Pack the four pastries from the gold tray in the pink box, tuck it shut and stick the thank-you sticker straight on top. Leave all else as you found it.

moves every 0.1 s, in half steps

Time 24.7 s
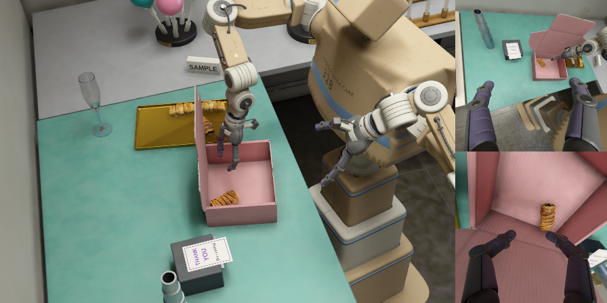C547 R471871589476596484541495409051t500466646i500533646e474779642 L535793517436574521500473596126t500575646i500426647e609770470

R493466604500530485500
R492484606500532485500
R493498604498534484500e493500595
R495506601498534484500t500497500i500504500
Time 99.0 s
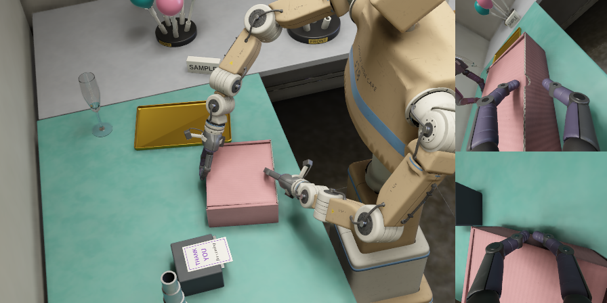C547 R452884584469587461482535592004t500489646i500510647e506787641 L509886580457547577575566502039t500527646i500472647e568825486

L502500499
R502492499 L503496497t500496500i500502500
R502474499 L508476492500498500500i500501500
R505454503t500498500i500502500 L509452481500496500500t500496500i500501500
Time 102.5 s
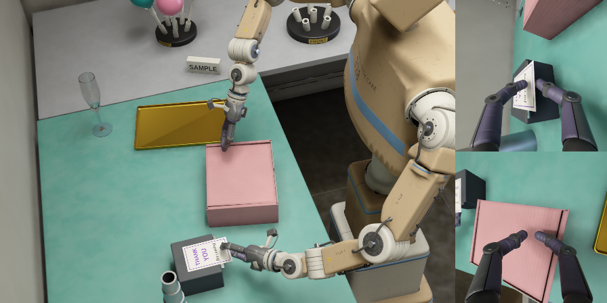C547 R470872602470586458482538591011t500486646i500514647e512777670 L471884513421536549546588511012t500515645i500486645e568819469

Lt500497500i500504499
Lt500498501i500502501
Lt500496500
Lt500496500i500502501
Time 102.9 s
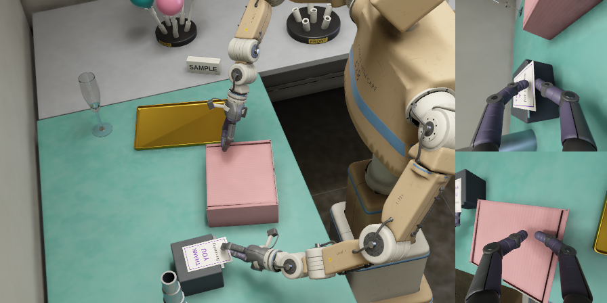C547 R470872602470586458482538591011t500486646i500514647e512777670 L471884512421536549547588511007t500513646i500489646e568819469

Lt500496500i500504500
Lt500496500i500504500
Lt500496500i500504500
Lt500496500i500499500
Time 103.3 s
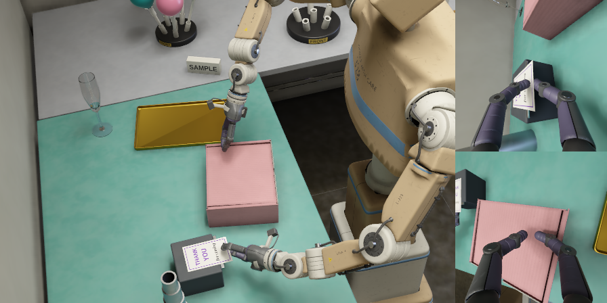C547 R470872602470586458482538591011t500486646i500514647e512777670 L472884512421536549547588511001t500509646i500491647e568819468

Lt500497499i500505498
Lt500494496i500512494
Lt500491495i500518492
Lt500490495i500517492
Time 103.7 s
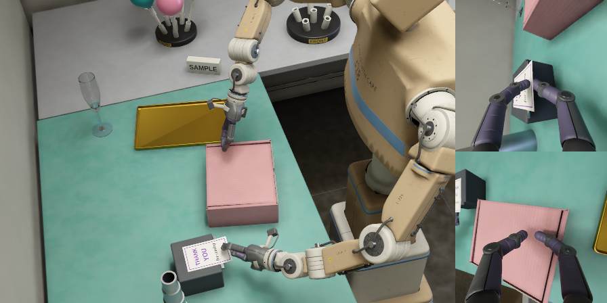C547 R470872602470586458482538591011t500486646i500514647e512777670 L471884513421536549546588511000t500507645i500492646e568819469

hold
Lt500489495i500518492
hold
L502496499i500518491
L502488499
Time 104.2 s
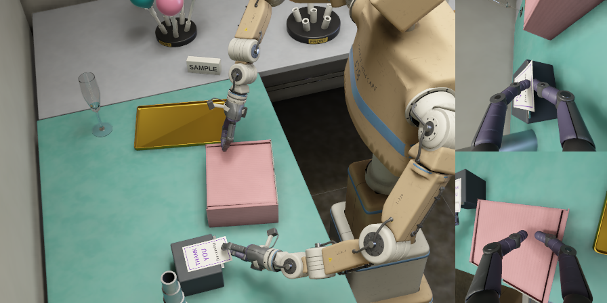C547 R470872602470586458482538591011t500486646i500514647e512777670 L471884513420536549546588511000t500506645i500492646e568819468

L499476498
L497464497t500492496i500514493
L495454497t500494497i500512494e494482471
L493442496501500502500t500495498i500510496e494478464
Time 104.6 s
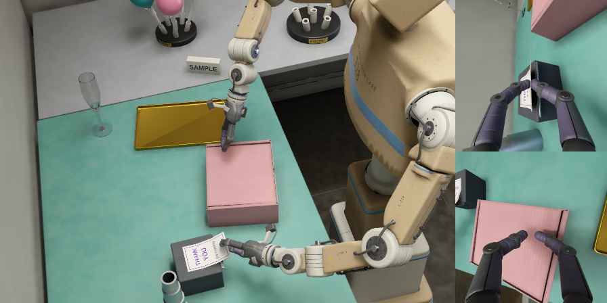C547 R470872602470586458482538591011t500486646i500514647e512777670 L470878512421536549547588511000t500506645i500493646e569816463

L493432496t500498499i500506497e496474462
L493420498
L497412505
L506418528501502502500
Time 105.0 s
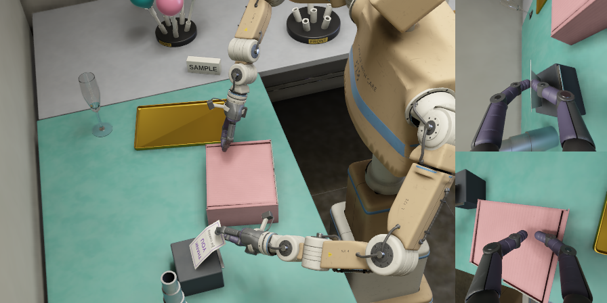C547 R470872602470586458482538591011t500486646i500514647e512777670 L468862512420536549546588511000t500506645i500493646e569810454

L515434554501504502500
L524460580501508502500
L529488598500510500500e484516531
L533502605500510500500e481522543
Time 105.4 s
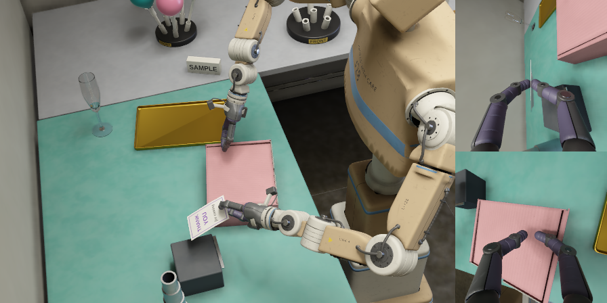C547 R470872602470586458482538591011t500486646i500514647e512777670 L473853528423535552546588509000t500506645i500493646e568811456

L533504605500510500500e483526550
L533506605500508500500e484526556
L533506605500508500500
L532504601501510502500
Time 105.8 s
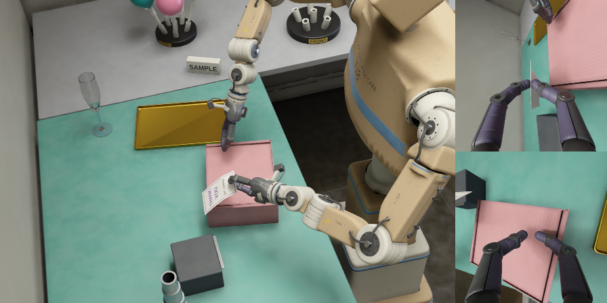C547 R470872602470586458482538591011t500486646i500514647e512777670 L479855551426536557547588506000t500506645i500493646e565817467

L534504601500510500500
L534506601500508500500
L531504597500508500500
L526502578500506500500e486508556
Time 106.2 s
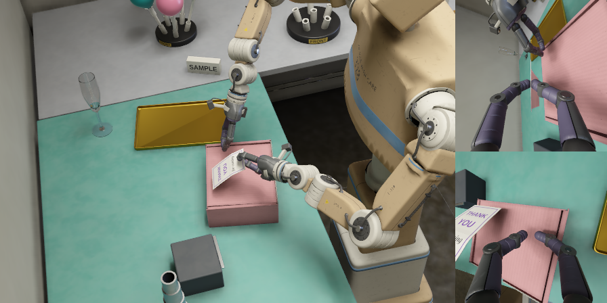C547 R470872602470586458482538591011t500486646i500514647e512777670 L485856574430535562547588502000t500506645i500493646e564821482

L519502553500506500500
L511498526
L506496507
hold
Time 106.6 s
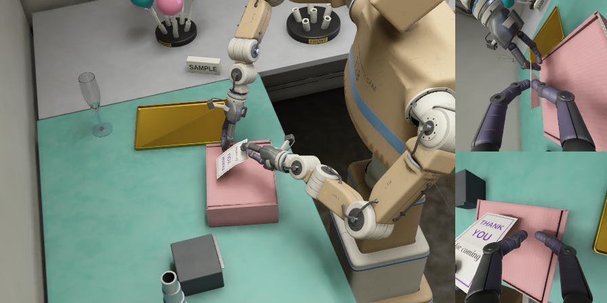C547 R470872602470586458482538591011t500486646i500514647e512777670 L487857581432535564547588501000t500506645i500493646e562822487

L504498499
L504500499
L506514498
L510528499
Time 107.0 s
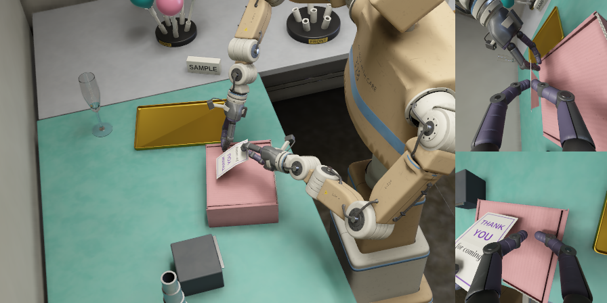C547 R470872602470586458482538591011t500486646i500514647e512777670 L488858581432535564547588501000t500506645i500493646e563822487

L512536499
L512534499
L516532498501500496500
R503498495 L522530498500500492500
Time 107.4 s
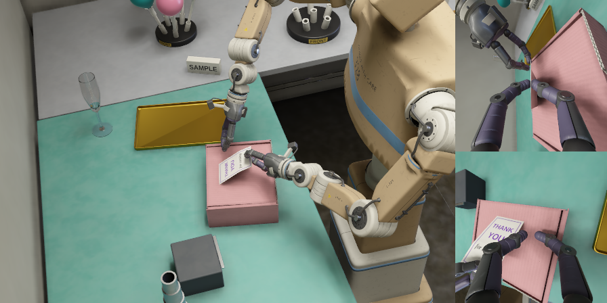C547 R470872602470586458482538591011t500486646i500514647e512777670 L490866581432536564548588501000t500506645i500493646e565824490

R504498478 L520530499500498484500
R505498457 L514530498499498475500
R507500442 L510530497501500475500
R507500436 L507526496502500477500
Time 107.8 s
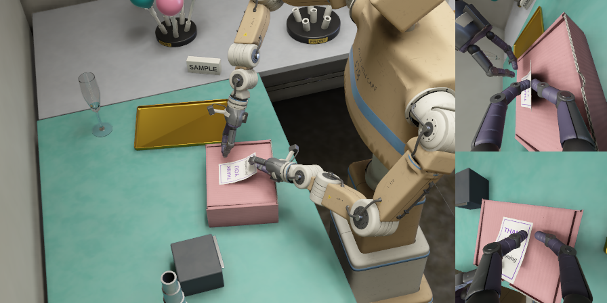C547 R471872595470586458482538591011t500486646i500514647e509778665 L493874581438546564560580502000t500506645i500493646e566824491

R509502433 L506514498
R508506438
R507514450
R504524468
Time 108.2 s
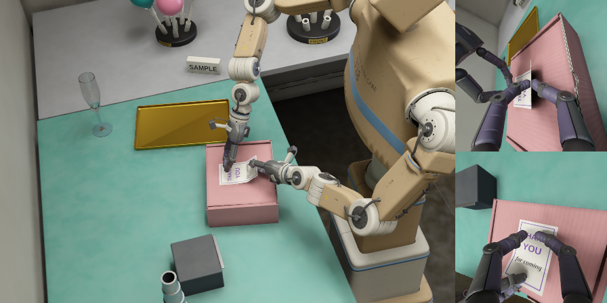C547 R472875582470586458482538591011t500486646i500514647e506782655 L494876581441549564565576502000t500506645i500493646e565824491

R502530485
R503532495 Li500505498
R504520501 Lt500499500i500502500
Lt500501500i500499500
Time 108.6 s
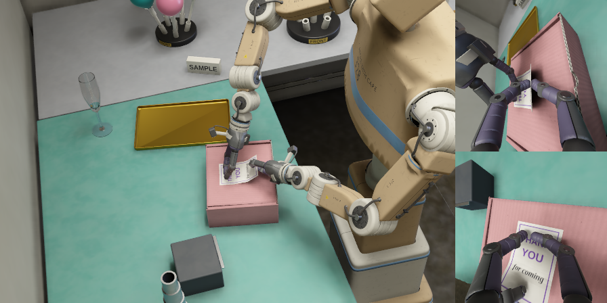C547 R471880580469585458482538591004t500486646i500506643e507785652 L494876581441549564565576502000t500506645i500493646e565824491

Ri500509505 Lt500504500i500497500
Ri500511506 Lt500506500i500495500
Ri500513507 Lt500507500i500494500
Ri500515507 Lt500507501
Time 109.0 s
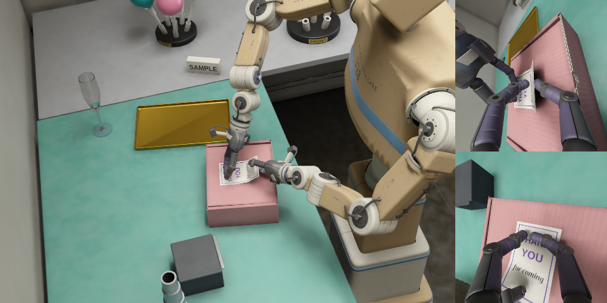C547 R471880580469586458482538591003t500486646i500505643e507785652 L494876581441549564565576502004t500511645i500490646e565824491

Ri500517507 Lt500506501
R506510498i500518507
Ri500520507 L506498498
Ri500521508 L510496499
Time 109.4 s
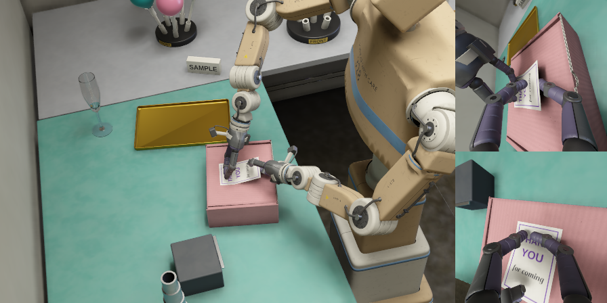C547 R471880580469586458482538591004t500486646i500506644e507785652 L494876581440549564565576502014t500517646i500486646e565824491

Ri500523508 L515496500
Ri500524508 L516496500499502498500
Ri500526508 L516496500t500500501
Ri500527508 L515496502
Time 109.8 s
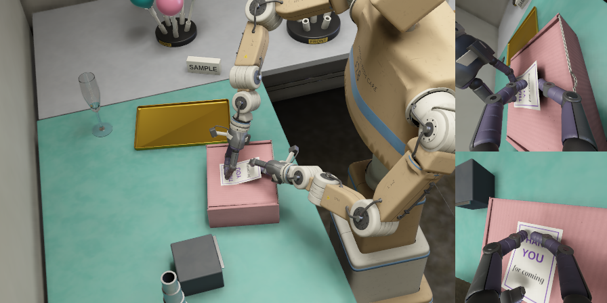C547 R472879580469586458482538591004t500486646i500507644e507785652 L495876581441549564565576502014t500517646i500486646e566824490

Ri500529508 Lt500499500e497498497
Ri500530508 L513496503
Ri500531508
Ri500533508
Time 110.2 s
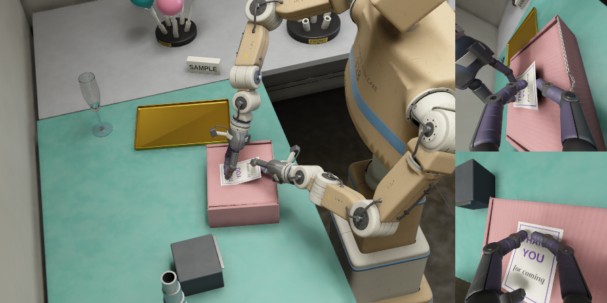C547 R472879580470586458481538591005t500486646i500507644e507785652 L496876581441550564565576502012t500515647i500486646e566824490

Ri500534508 Lt500501499
Ri500535508
Ri500536508
Ri500537508
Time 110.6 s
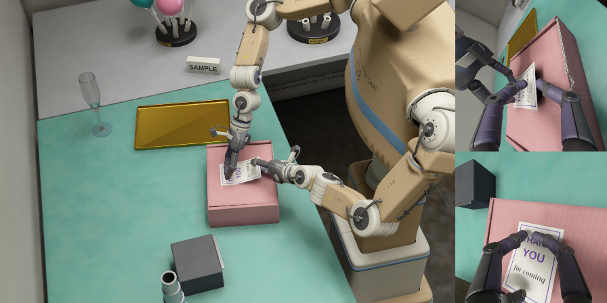C547 R472879579470585458481538591006t500486646i500508645e507785652 L496876581441549564565576502012t500515646i500486646e566824490

L508498500
Ri500537507 L508498500
Ri500538507 Lt500499500
hold
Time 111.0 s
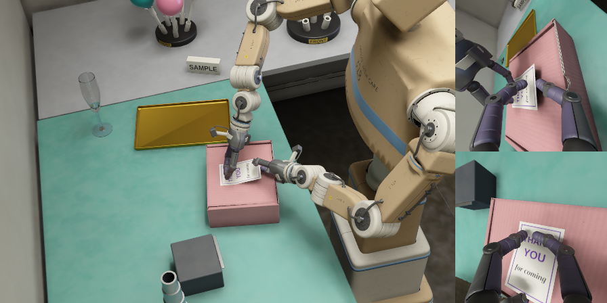C547 R472879579469585458481538590007t500486646i500510645e507785652 L497876581441550564566575502013t500516646i500486646e566824490

Ri500539507
Ri500539506
Ri500540506
R504514507t500498499i500543505 L506496498t500507500i500493500
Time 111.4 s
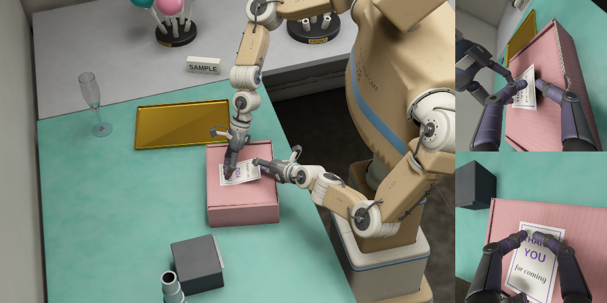C547 R472879579469585457481538590008t500486646i500510645e507785652 L497876581441550564566575502012t500515646i500486646e566824490

R504500507504498499500t500498500i500543505 L522490496t500516500i500483500
R508488508i500543505 L537482490
R533486507504500499500i500539503 L536464471t500510500
R557492509i500530502 L530450450
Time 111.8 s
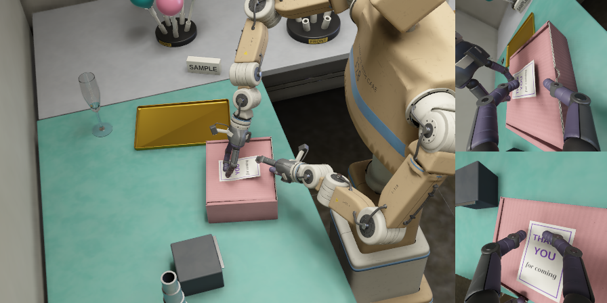C547 R474876579469586459481537591031t500484646i500532650e506783653 L503872578441550564566575502042t500530646i500471646e570825484

R558510507501500498500i500520501 L519452435e510482425
R545526504i500509501 L511460426e508476423
R528540505i500503501 L505468422e510472425
R519548503i500501501 L503472420e511470426
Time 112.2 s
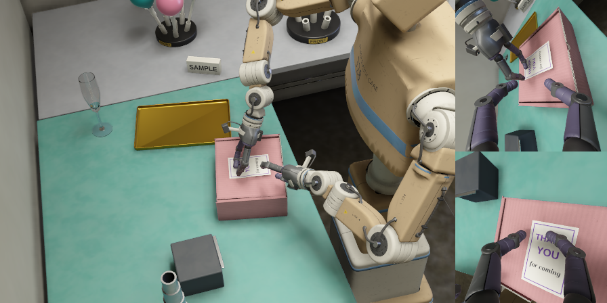C547 R481876580468586460481535592031t500483646i500531648e507784655 L506863563441550564566575502045t500531646i500469646e572821467

R515544500i500503503 L500472419e513466428
R514530498i500509505 L502474423e515464434
R510506499i500515507 L502476439
R515486500i500519508 L502482454
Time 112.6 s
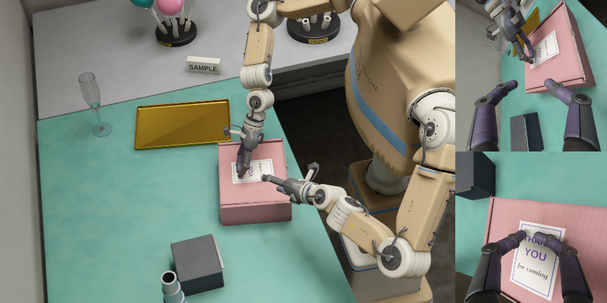C547 R482879580469586460481536591013t500483646i500513645e508785655 L506858547441550564566575502045t500531646i500469646e576813454

R536482504i500519507e499488513 L502490477
R558486507
R558504507i500509502
R541520505i500503500
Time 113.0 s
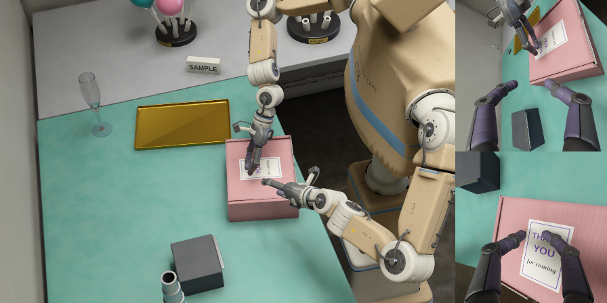C547 R490876580470586459481536591025t500484646i500526651e508784657 L506857544441550564566575502045t500531646i500469646e577812451

R526532503i500502500
R515538502i500504501
R509532502i500509503
R507518502t500495499i500522505
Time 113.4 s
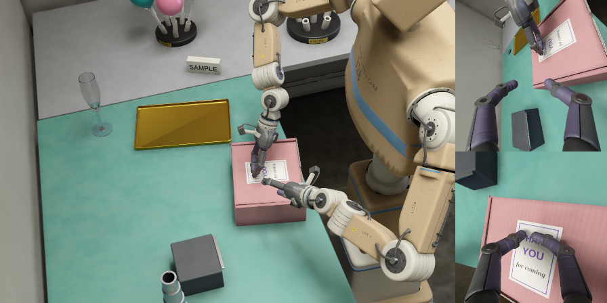C547 R492880581469586459481536591006t500484646i500507643e509787657 L506857544441550564566575502045t500531646i500469646e576812451

R506492500t500485500i500538505
R507466504i500543505
R505442519i500542502
R508430535i500528499
